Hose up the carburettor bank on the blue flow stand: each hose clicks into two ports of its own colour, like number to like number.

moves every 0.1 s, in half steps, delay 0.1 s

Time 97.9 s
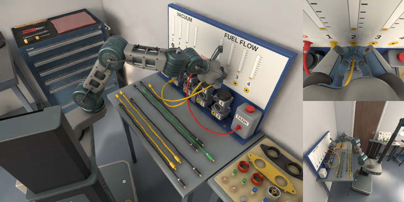C543 R566643433562567542500553415005t500491660i510500660m500515658r485500658e457589408

R526500526
R524500527
hold
hold
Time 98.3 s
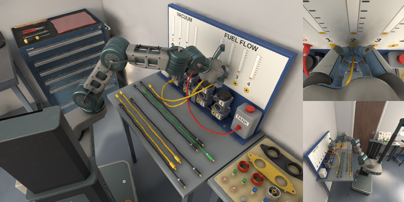C543 R567643434561568541499552415005t500492660i510500660m500516657r484500658e459590409

hold
R508500508t500508495i488500493m500492496r509500496
R499500498t500498497i498500496m500498498r503500498
R498498496t500489498i509500497m500505499r496500499
R497492497t500486499i513500498m500508500r493500500
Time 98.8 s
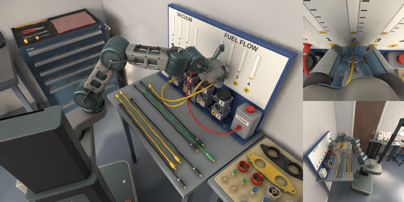C543 R567643434562567542501553415008t500489658i511500659m500516657r483500658e458590408

R491482493m500508500r493500500
R479472487500498500500t500494500m500504501r496500501
R455464471496494502500r499500500
R431464455493490505500
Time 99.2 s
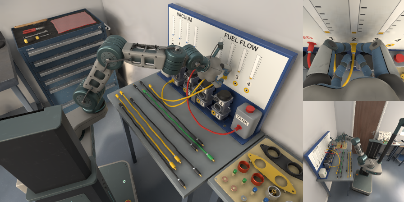C543 R564639432561566543502553415028t500477658i523500658m500524657r476500658e456588408

R410478447492482506500
R399498452488474507500
R390512475484468509500
R386516507481462510500
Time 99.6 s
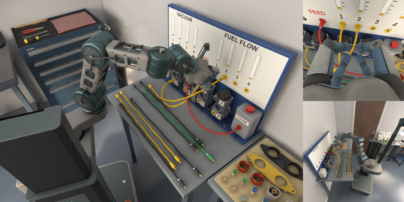C543 R545635421553572545512546412028t500476657i523500658m500524658r477500657e446582404

R390520538479460511500
R397524559479460511500
R402524570481460510500
R403524574482460510500
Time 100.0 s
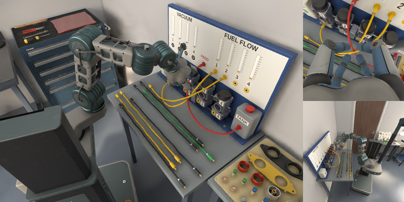C543 R522640429536581546534534413028t500476657i523500658m500524658r477500657e435578409

R406524575483458511500
R406524575485458511500
R406524575487458510500
R405524573491458510500
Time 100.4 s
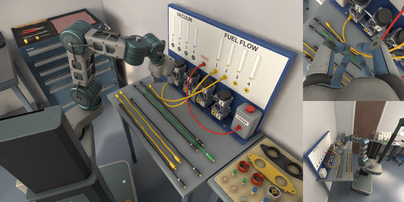C543 R501645444517588544557527423028t500476657i524500658m500524658r477500657e426576417

R405526573494458511500
R409528573498456512500
R416538573507456512500
R426552566521456513500e526512511
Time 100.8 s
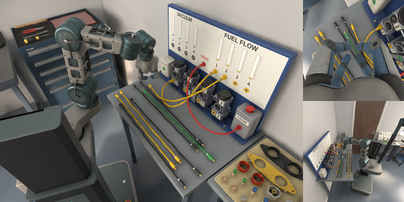C543 R480651459497590544577530443028t500476657i524500658m500524658r477500657e419576423

R449564554533460512500
R470574543542466513500
R483582537539478510500
R486586539528488505500
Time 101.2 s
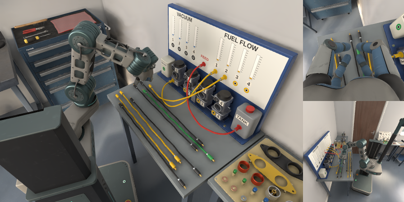C543 R469667472474574562585548478028t500476657i524500658m500524658r477500657e435582422

R485580532514494503500
R494570516
R504562505
R508554503
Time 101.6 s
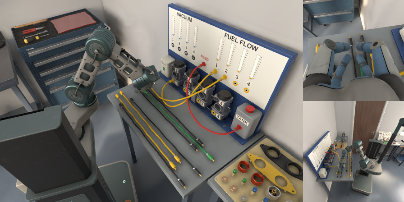C543 R467681476471569566584551484028t500476657i524500658m500524658r477500657e442587422

R521536508
R534516514
R541504515
R541500515
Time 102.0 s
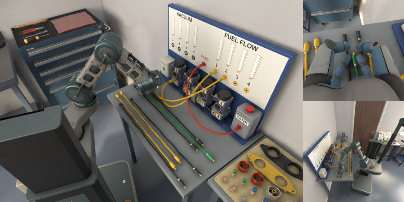C543 R472687479471570566584551483028t500476657i524500658m500524658r477500657e449592423

R542500517
R542500517
R541500515
R534498514
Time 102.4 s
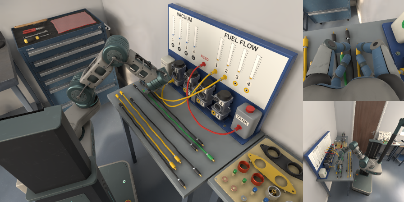C543 R481687482471570565584551483028t500476657i524500658m500524658r477500657e455596424

R516498506
R496500500
R490500496
hold
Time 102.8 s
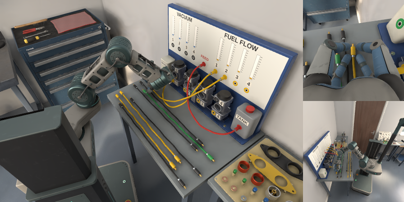C543 R483687483471570566584551483028t500476657i524500658m500523658r477500657e458598425

hold
hold
hold
R493500518500504500500t500498500i502500500m500502500r498500500
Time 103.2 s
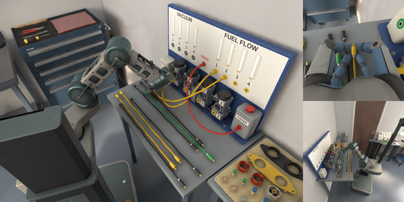C543 R483687483471570566584551483028t500476657i524500658m500523658r477500657e457597424

R487500536500508500500
R480502545500510500500
R484506539502510499500
R496516526
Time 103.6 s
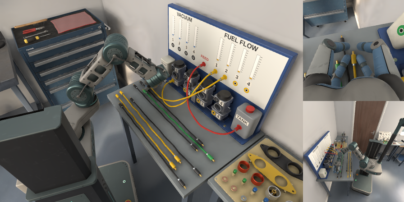C543 R480688490475570567583551479032t500474658i525500658m500525658r475500657e454596428

R507522517
R520518511
R525506509
R520500491
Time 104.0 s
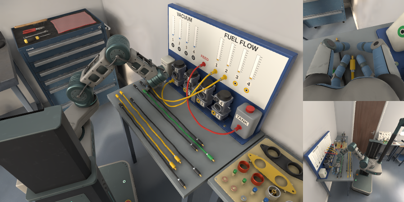C543 R482691494476569568583551477032t500474658i525500658m500525658r475500657e456599430

R512500473
R509500464
R506500463
R506508469
